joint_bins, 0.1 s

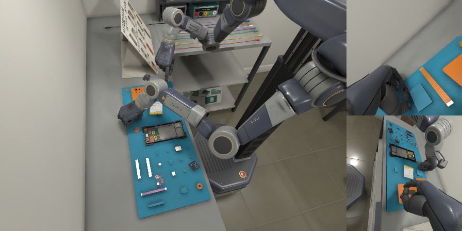R joints 71 34 -66 115 55 -103 -35, 374 -230 895, -11 -16 -98, 55 81 -19, 0, tips 33 78 94, 29 110 122, 5 40 64, -10 37 59, -22 38 55. L joints 0 48 -60 64 11 -68 52, 586 -39 806, 0 0 -100, -100 7 0, 8, tips 17 -31 106, 18 -64 108, 6 -44 74, -10 -40 66, -21 -39 59. Torso joints 576. Base. Camera 553 447 1518, -18 -55 -82, -97 24 5

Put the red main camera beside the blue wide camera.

128 128 128 128 128 128 128 0 128 128 128 128 128 128 128 128 128 128 128 128 128 128 128 128 128 128 128 128 128 128 19 128 126 128 128 130 128 128 128 128 128 128 128 128 128 128 128 128 128 128
